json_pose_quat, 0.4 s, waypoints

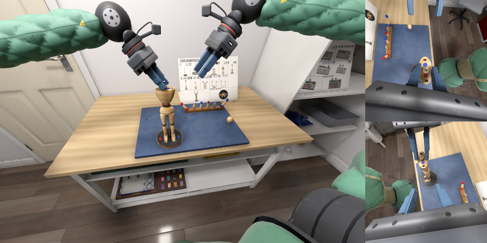R 548 -212 339, 7 57 -82, 99 -13 -1, 48. L 567 -86 299, -23 -53 -81, -92 39 0, 26. Camera 141 -27 486, 73 -22 -65, -29 -96 0
{"right": {"position": [0.548, -0.212, 0.339], "rotation": [0.202, -0.719, -0.626, -0.226], "gripper": 0.048}, "left": {"position": [0.567, -0.086, 0.299], "rotation": [0.254, 0.526, -0.794, 0.168], "gripper": 0.026}}

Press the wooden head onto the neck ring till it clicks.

{"right": {"position": [0.562, -0.274, 0.284], "rotation": [0.224, -0.655, -0.692, -0.205]}, "left": {"position": [0.584, -0.030, 0.338], "gripper": 0.031}}
